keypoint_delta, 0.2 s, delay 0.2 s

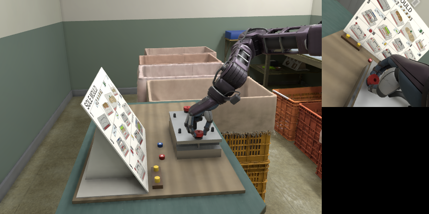R 110 389 844, 0 100 0, -100 -1 3, 20, tips 9 23 104, 19 54 105, 5 57 105, -8 36 47, -18 35 43. Base. Camera 483, -1 34 94, 100 2 0

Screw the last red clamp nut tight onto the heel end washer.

R499499501486501497516501502t514535483i498484494m500481491r500500500l500500500 B500500500
